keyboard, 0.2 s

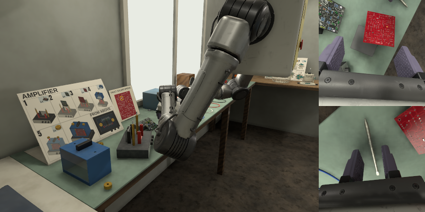R 128 435 1114, 0 100 0, -81 0 -59, 36. L 51 357 977, 8 84 54, 93 13 -33, 94. Base. Camera 1209, 0 29 96, 100 0 0

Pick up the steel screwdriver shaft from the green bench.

R> a1 f11
